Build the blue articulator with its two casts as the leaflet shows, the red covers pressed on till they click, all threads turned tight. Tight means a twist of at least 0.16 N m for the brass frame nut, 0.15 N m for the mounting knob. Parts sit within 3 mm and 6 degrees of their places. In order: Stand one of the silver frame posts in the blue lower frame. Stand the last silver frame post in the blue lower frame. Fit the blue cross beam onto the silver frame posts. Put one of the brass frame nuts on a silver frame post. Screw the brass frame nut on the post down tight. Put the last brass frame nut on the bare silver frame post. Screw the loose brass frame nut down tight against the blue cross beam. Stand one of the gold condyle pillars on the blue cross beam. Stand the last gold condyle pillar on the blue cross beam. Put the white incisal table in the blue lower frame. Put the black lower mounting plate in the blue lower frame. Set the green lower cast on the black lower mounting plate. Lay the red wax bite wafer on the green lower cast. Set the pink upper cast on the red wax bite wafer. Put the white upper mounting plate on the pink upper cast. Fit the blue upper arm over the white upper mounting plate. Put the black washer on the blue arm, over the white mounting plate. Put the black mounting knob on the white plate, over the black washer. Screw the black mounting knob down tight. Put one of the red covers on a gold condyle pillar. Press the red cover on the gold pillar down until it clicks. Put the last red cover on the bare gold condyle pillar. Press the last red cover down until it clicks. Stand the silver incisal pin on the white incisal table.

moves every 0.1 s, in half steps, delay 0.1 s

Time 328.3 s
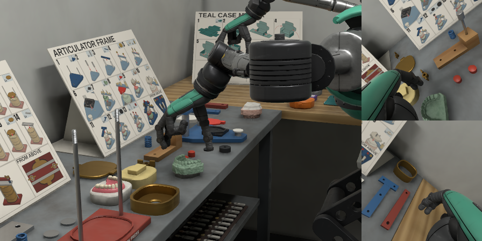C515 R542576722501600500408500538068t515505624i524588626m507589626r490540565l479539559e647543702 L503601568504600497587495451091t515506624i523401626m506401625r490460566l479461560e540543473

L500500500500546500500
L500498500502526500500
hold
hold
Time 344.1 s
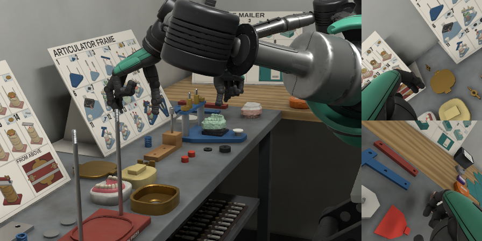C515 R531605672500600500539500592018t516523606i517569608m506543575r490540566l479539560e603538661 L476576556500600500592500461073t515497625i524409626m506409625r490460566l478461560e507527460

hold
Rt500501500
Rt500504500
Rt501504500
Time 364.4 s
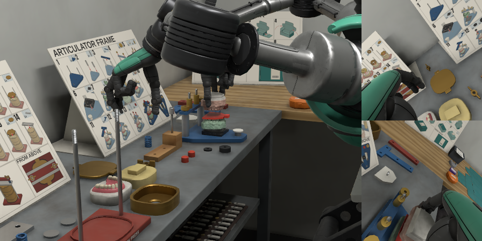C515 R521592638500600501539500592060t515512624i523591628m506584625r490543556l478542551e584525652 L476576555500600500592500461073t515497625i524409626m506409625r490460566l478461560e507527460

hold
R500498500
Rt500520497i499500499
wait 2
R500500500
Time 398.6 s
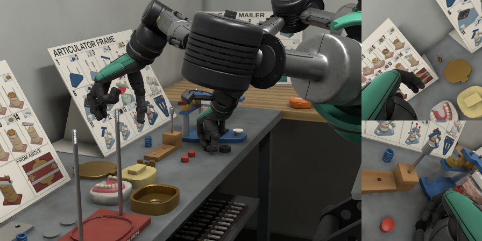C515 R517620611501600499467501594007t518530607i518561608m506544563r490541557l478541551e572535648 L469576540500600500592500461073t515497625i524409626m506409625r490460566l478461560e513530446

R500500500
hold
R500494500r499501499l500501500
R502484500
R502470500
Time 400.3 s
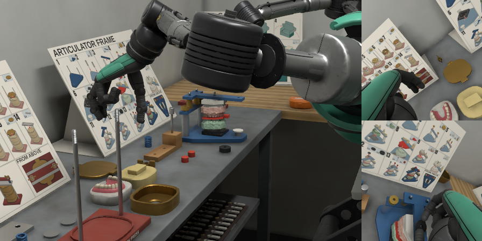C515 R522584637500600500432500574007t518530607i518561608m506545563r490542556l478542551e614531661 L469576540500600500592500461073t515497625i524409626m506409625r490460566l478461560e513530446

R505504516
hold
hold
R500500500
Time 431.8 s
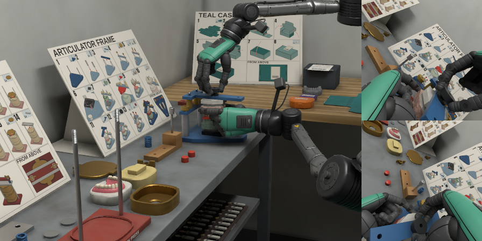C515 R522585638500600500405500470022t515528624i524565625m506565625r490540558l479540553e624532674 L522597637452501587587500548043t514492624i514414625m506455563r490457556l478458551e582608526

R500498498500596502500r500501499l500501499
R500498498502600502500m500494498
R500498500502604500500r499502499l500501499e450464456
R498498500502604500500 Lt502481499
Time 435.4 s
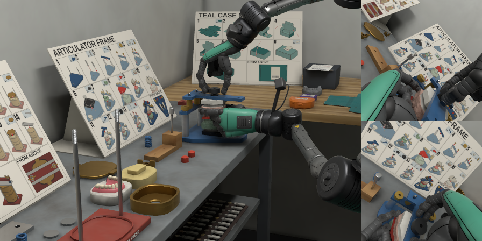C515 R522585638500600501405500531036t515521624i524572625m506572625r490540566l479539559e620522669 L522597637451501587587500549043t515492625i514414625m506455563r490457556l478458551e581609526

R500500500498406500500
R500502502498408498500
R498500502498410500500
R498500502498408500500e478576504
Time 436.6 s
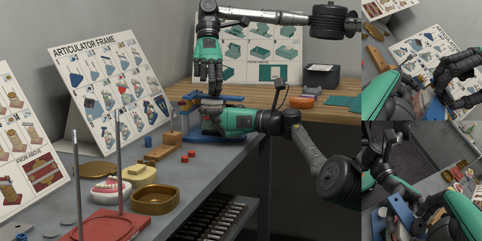C515 R521585639499600499510499400036t515521624i524572625m506572625r490540566l479539560e596543651 L522597637451501587587500549043t514492624i514414625m506455563r490457556l478458551e582609526

hold
R504498500502496498500
hold
hold
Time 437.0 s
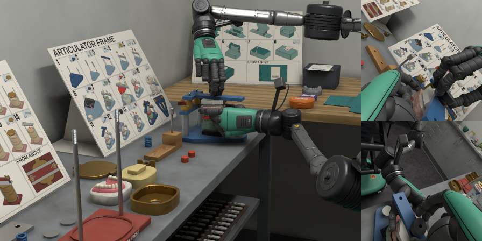C515 R522585639499600499517499402036t515521624i524572625m506572625r490540566l479539560e594542646 L522597637451501587587500549043t514492624i514414625m506455563r490457556l478458551e582609526

R500500498502500498500t500505500i500495500m501495500
R500500498502502498500
Rt500505500i500494500m500495500
R502498500500502500500t500504500i500495500m500495500
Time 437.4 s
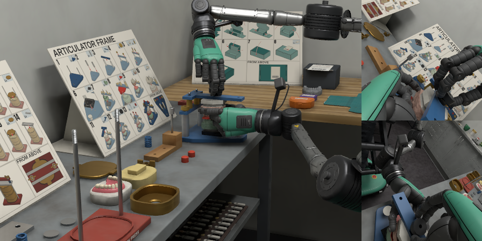C515 R522585639500600500516500401026t515526624i524567626m507567625r490540566l479539560e594542646 L522597637451501587587500549043t514492624i514414625m506455563r490457556l478458551e582609526

R502498498500504500500t500501500i499499500m500499500
R502498498500510500500t501511497i499495498m500495498r500500499l500500499e510494521
R500500500500522500500t502521494i498491497m499491496r500500497l500500497e523494538
R500498500500538500500t503522493i499490497m499490496
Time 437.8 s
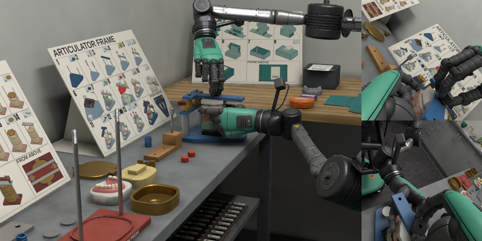C515 R521585638501600501509501400022t514528624i524565625m506565625r490540565l479539558e596541650 L522597637451501587587500549043t514492624i514414625m506455563r490457556l478458551e582608526

R502500500500564502500i499489497m499490496r500500497
R502498502502588502500t503519494r500500497l501501497
R504498502500600504500t503518495i498490498m500491497e593488586
R502498500500604504500t503517495m500492497r500500497
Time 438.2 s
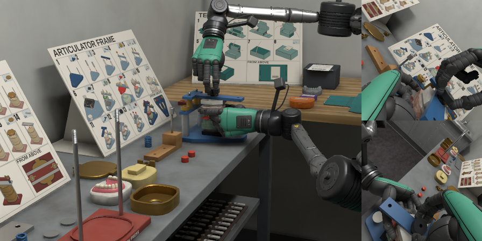C515 R522585639501600501454502411021t514529624i524565625m506564625r490540561l479540555e612541668 L522597637452501587587500548043t514492624i514414625m506455563r490457556l478458551e581609526

R502498498500602504500t503516496i498491498r500500497l500500498
R500498498500598504500t503513497i499493498m500494498l500500498
R500498498500594504500t502512497i499494498m500495498r500501497l500500498e535456513
R500498498500592502500t502511497l500501498
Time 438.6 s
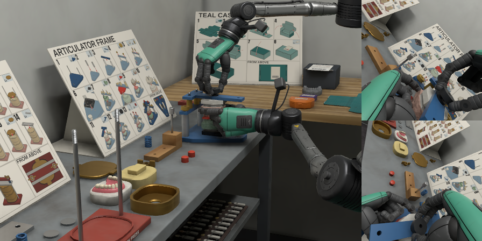C515 R522585638501600501411501455021t514528624i524565626m506564625r490540558l479540553e621537674 L522597637452501587587500548043t514492624i514414625m506455563r490457556l478458551e581609526

R502498498502594502500t502510498m500496499
R500500500502596502500i499495499r499501499e484458481
R500498500502600502500t502510497i499494498l500501499
R500498500502604502500m500495498r499502499e452462456
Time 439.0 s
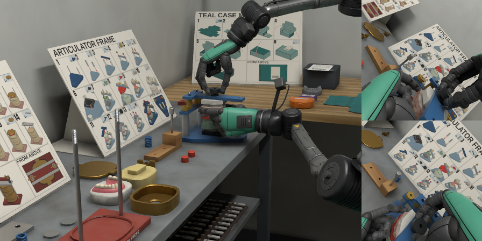C515 R522585638501600499404501529022t514528624i524565625m506565625r490542556l478541551e621526671 L522597637451501587587500549043t514492624i514414625m506455563r490457556l478458551e582608526

R498500500502606500500
R498498500502606500500t502511498m500494498
R498498500502606500500t502515496i499492498m500493497e426492428
R500498500502606500500t503517495i499491498m500492497
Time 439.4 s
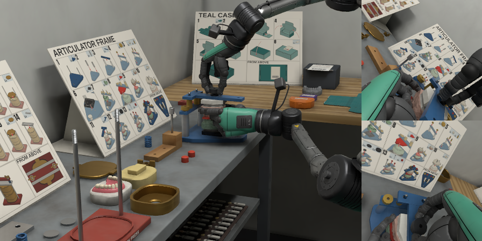C515 R522586638500600499450501587022t514528624i524565625m506565625r489543556l478542550e608522659 L522597637451501587587500549043t514492624i514414625m506455563r490457556l478458551e582609526

R500498500502606500500t503516495i499492498m500493497
R500498498502606498500t503515496e433524416
R500498498502606498500t502514496m499494498
R500498498502606500500i499493498
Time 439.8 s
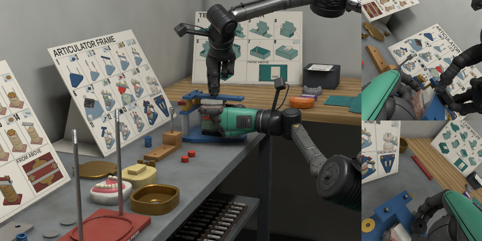C515 R522585639500600500523500597021t514528624i524565625m506564625r489543556l478542550e595526643 L522597637451501587587500549043t514492624i514414625m506455563r490457556l478458551e582608526

R502500498500596500500t502513497e449546411
R502500498500572498500e465530415
R502498498500546500500e476512432
Rt503513497m500495498
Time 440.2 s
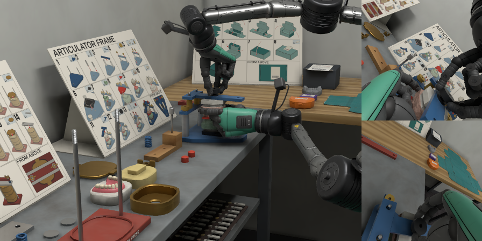C515 R522586638501600500570499571021t514528624i524565625m506564625r489543556l478542550e587533626 L522597637451501587587500549043t514492624i514414625m506455563r490457556l478458551e582609526

Rt503512497
R502498500502500500500i499494498
R500498500
R500498500
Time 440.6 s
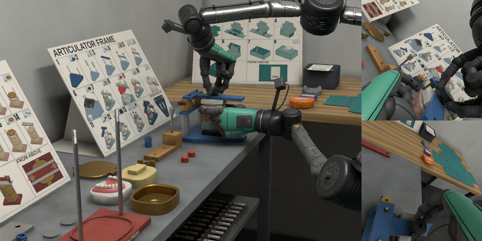C515 R522585638500600501572499570021t515528624i524565625m506564625r489543556l478542550e587533625 L522597637451501587587500549043t514492624i514414625m506455563r490457556l478458551e582609526

hold
Rt502512497
Rt501506498i499497499m500498499
R502498500498498500500t500499500i500501500m500501500
R502496500
R502496500500498500500t500499500i500502500m500502500
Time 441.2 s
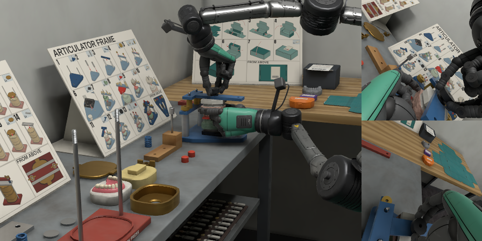C515 R522585639500600500571500570024t515527624i524566625m506565625r489543556l478542550e587533626 L522597637451501587587500549043t514492624i514414625m506455563r490457556l478458551e582609526

R502498498500494500500t500498500i500502500m500502500
R502498498500490500500t500497500i500503500m500504500
R500498500500468500500t500495500i500504500m500505500r500499502l500499501e515478537
R500500500500438500500t500497500i500504500r500498506l501498505
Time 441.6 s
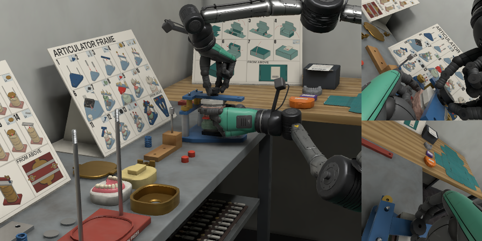C515 R522585638501600500567499574029t514524624i524569625m506568625r489543556l478542550e589530629 L522597637451501587587500549043t514492624i514414625m506455563r490457556l478458551e582609526

R502500500500414500500m500503500r500499504l500498504
R502498500500402500500r501498504l501499506
R502498498500394498500r501498504
R502498498500392498500l501500504
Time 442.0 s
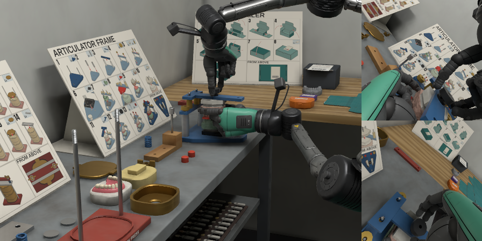C515 R522585639500600500510500599035t514522624i524572625m506572625r490540561l478539556e599521646 L522597637451501587587500549043t514492624i514414625m506455563r490457556l478458551e582609526

R502498498500392500500t501500500r500500502
R502498498498392500500r500500502e570488574
R502500498498392498500
R502502500500392498500r499501501
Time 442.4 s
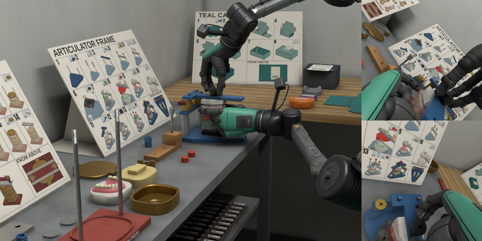C515 R522585638501600500437500578036t515522624i524572625m506572625r491539565l479539559e612518661 L522597637452501587587500548043t514492624i514414625m506455563r490457556l478458551e581609526

R500500500500394500500r499501501e563524560
R502500502498400500500
R500498502498404500500
R500502502498408498500
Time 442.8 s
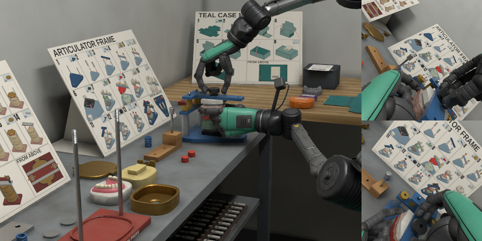C515 R522585638501600501401500514036t515522624i524572625m506572625r490540566l479539559e623524672 L522597637451501587587500549043t514492624i514414625m506455563r490457556l478458551e582609526

R498502502498410498500
R498500500498408498500e489566509
R500500502498404498500e470576497
R502502502496400498500
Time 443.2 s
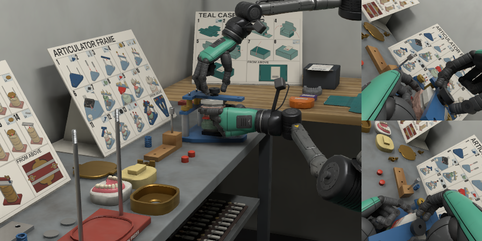C515 R522584638501600502409501458036t515522624i524572625m506572625r490540566l479539559e623533674 L522597637451501587587500549043t514492624i514414625m506455563r490457556l478458551e582609526

R500504500498396498500
R500500498498396498500
R500500496498400498500
R500500496498408498500
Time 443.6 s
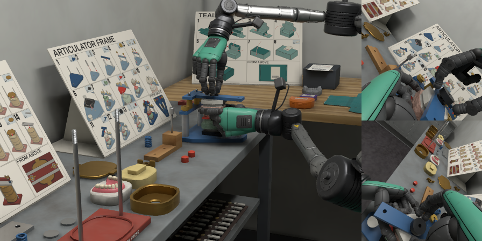C515 R522585639500600501469500405036t515522624i524572625m506572625r490540566l479539559e606543663 L522597637451501587587500549043t514492624i514414625m506455563r490457556l478458551e581609526

R500502496500426496500e422486399
R502500496502448496500
R502496498502472498500
hold
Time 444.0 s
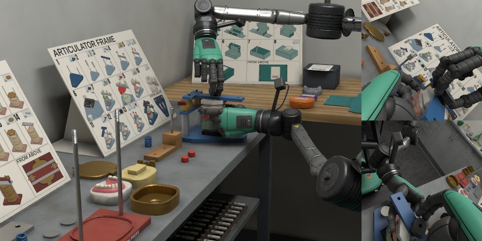C515 R521585639500600500516500401036t515522624i524572625m506572625r490540566l479539559e594542646 L522597637451501587587500549043t514492624i514414625m506455563r490457556l478458551e581609526

hold
hold
Rt500502500i500498500m500498500
Rt500505500i500496500m500495500
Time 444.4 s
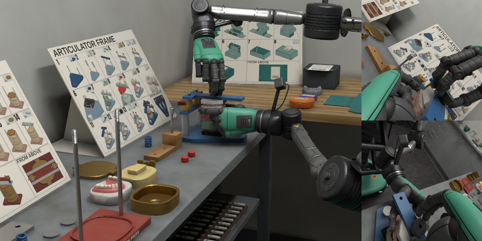C515 R522585639500600500518500402035t515522624i524572625m506572625r490540566l479539559e593541645 L522597637451501587587500549043t514492624i514414625m506455563r490457556l478458551e581609526

R500498500500502500500i500496500
R502498500500504500500t500504500i500496500m500495500
R502498500500506500500t500504500i500496500m500495500
R502500500500508500500t500504500i500496500
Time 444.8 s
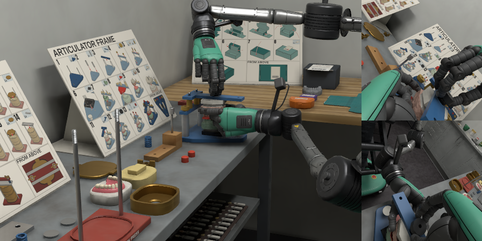C515 R521585639500600500516500401026t515526624i524568625m506567625r490540566l479539559e594541646 L522597637451501587587500549043t514492624i514414625m506455563r490457556l478458551e581609526

R500500500500522500500t501510497i499496499m500496498r500500499l500500499
R500500500500538500500t502520493i498492497m500492496r500500497l500500497
R502498500500564502500t503523492i498490497m500491496e567500586
R502498500500588502500t503522493i498488497m500489496r500500497
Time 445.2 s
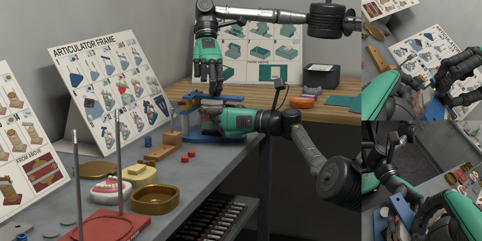C515 R521585639501600501496501400021t515529624i524566625m506565625r490540564l479540557e602542658 L522597637451501587587500549043t514492624i514414625m506455563r490457556l478458551e581609526

R504498500500600504500r500500497l501501498e593484586
R502500498500604504500l501501498
R500498498500602504500t503520494i498490497m499491497r500500497l501501498
R500498498500598504500t502517495i499491497m499492497r500501497l500500498
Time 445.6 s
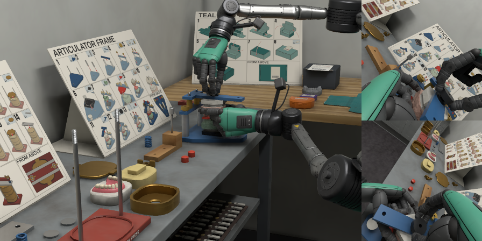C515 R522585639501600501432501427021t515529624i524565625m507564625r490540561l479540555e619538673 L522597637452501587587500548043t514492624i514414625m506455563r490457556l478458551e582609526

R502498498500594502500t502515496i499492498m499493498l500500498
R502498498500592502500t502514496i499493498m500494498r500501497l500500498e518448500
R500498498500594502500l500501498
R500500498500598502500t503513496r500501498
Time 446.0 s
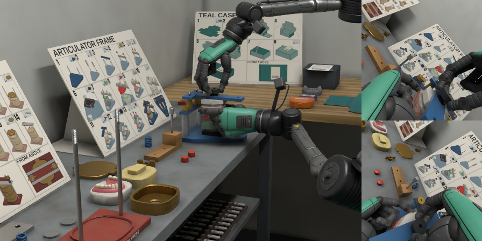C515 R522585639501600501401501485021t514529624i524566625m506565625r490541558l478541552e624529673 L522597637452501587587500548043t514492624i514414625m506455563r490457556l478458551e582609526

R500500498500600502500t503513497r500501499l500501499
R500500500500604502500e452464456
R498498500500606502500
R500498500502606500500t502514496r500501499
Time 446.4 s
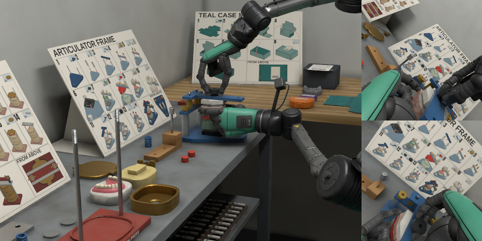C515 R522585639500600499416500554021t515528624i524566625m506565625r490542556l478542551e615522666 L522597637451501587587500549043t514492624i514414625m506455563r490457556l478458551e582609526

R500500498502606498500e430492430
R500500498500606498500
R500498498500606500500
R500498498500606500500
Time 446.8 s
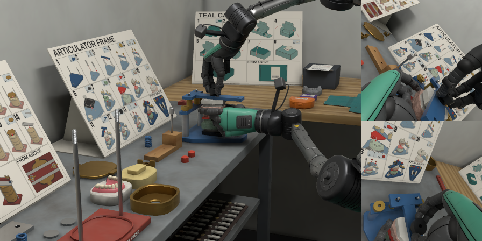C515 R522585639500600500476500597021t515529624i524566625m506565625r490543556l478542551e601523651 L522597637451501587587500549043t514492624i514414625m506455563r490457556l478458551e581609526

R502500498500606498500e439534417
R502500498500608498500
R502500496500598498500
R502502496500574498500e465536415
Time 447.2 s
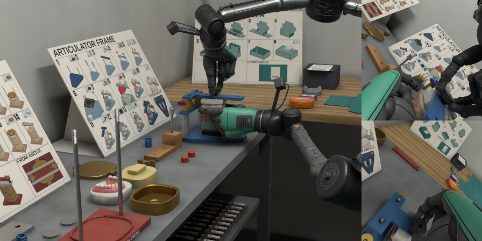C515 R521585639500600500549500587021t514529624i524566625m506565625r490543556l478542551e590531634 L522597637451501587587500549043t514492624i514414625m506455563r490457556l478458551e581609526

R502502498500546500500e479514434
R502496498500522502500
hold
hold
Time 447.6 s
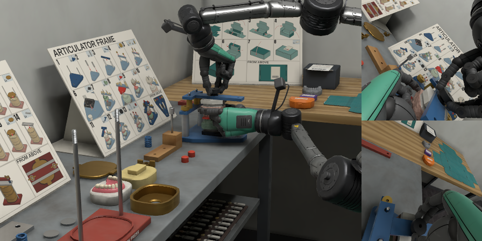C515 R522585638500600500572500569021t514529624i524566625m506565625r490543556l478542551e587533625 L522597637451501587587500549043t514492624i514414625m506455563r490457556l478458551e581609526

R500500500
hold
hold
R502498500500498500500t502508498i499496499m500496499
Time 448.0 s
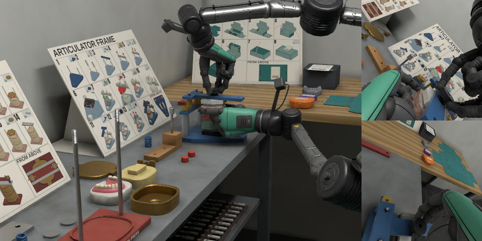C515 R521585638500600500572500569021t515529624i524566625m506565625r490543556l478542551e587533625 L522597637451501587587500549043t514492624i514414625m506455563r490457556l478458551e581609526

R502496500t500501500i500499500m500499500
R502496500500498500500t500499500i500501500m500501500
R502498498500496500500t500499500i500502500m500502500
R502498498500492500500t500499500i500502500m500502500
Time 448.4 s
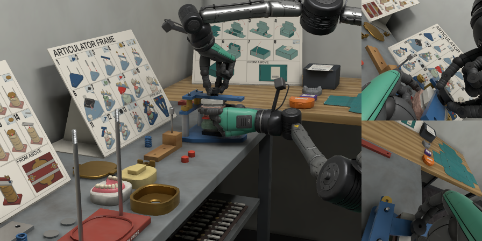C515 R522585639500600500571500570024t515526624i524567625m506566625r490543556l478542551e588533626 L522597637451501587587500549043t514492624i514414625m506455563r490457556l478458551e581609526

R500498500500484500500t500498500i500503500m500503500
R500498500500456500500t500495500i500505500m500505500r500499502l500499502
R500500500500428500500i500504500m500505500r500499503l501498503
R502498500500408500500r500498507l501498506e547454582
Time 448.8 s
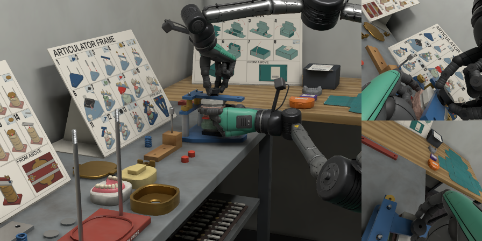C515 R521585638500600500553500585032t515523624i524571625m506570625r490542557l478541552e591526635 L522597637451501587587500549043t514492624i514414625m506455563r490457556l478458551e581609526

R502498500500398498500r500499506l500500504
R502498498500394498500l500499503
R502500498500392500500r500500502l500500502e564472578
R502498498500392500500r500500502
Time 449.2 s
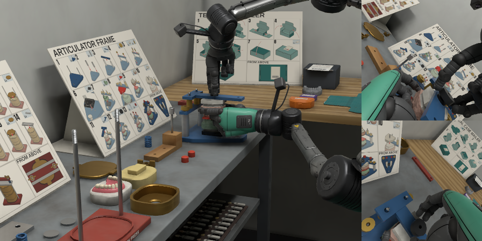C515 R522585639501600500483500599036t515521624i524572625m506572625r490541563l478540557e603519651 L522597637451501587587500549043t514492624i514414625m506455563r490457556l478458551e582609526

R502500500500392498500l500500502e570492572
R502498500498392498500r500500502
R502500500498392500500e569514564
R502500500498396500500
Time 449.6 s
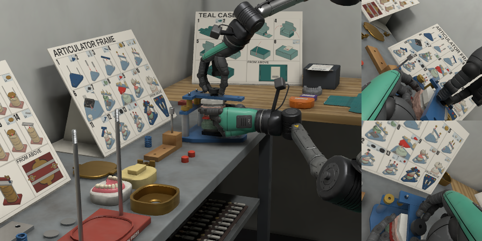C515 R522585638501600501418501558036t515521624i524572625m506572625r490540565l478539559e617520666 L522597637451501587587500549043t514492624i514414625m506455563r490457556l478458551e582609526

R502500500498402500500
R500502502498406498500
R500502502498408500500
R498500502498410500500
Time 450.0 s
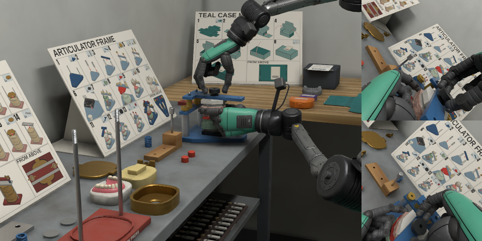C515 R522585638501600501400501491036t515521624i524572625m506572625r490540566l478539559e624528673 L522597637451501587587500549043t514492624i514414625m506455563r490457556l478458551e582609526

R498500502498408498500e480574504
R500500500498404498500
R502504502498398498500
R500500500498394498500
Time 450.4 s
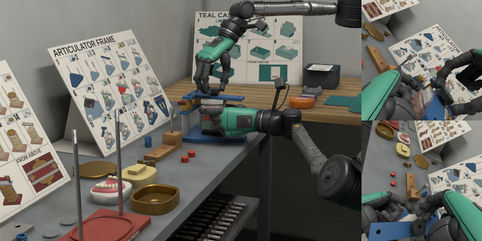C515 R522585639500600501428501431036t515521624i524572625m506572625r490540566l478539559e617540672 L522597637451501587587500549043t514492624i514414625m506455563r490457556l478458551e582608526

R500500498498396498500
R500500496498402498500
R500502496500414496500
R500500496500436496500
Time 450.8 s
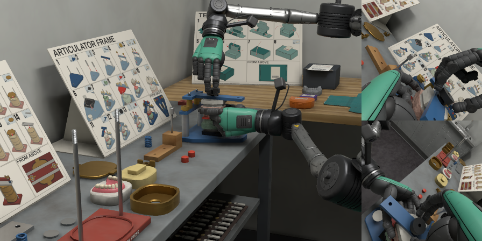C515 R521585639499600500492500400036t515521624i524572625m506572625r490540566l478539559e600543655 L522597637451501587587500549043t514492624i514414625m506455563r490457556l478458551e582608526

R502498496502458498500
R504498498502480498500
hold
hold
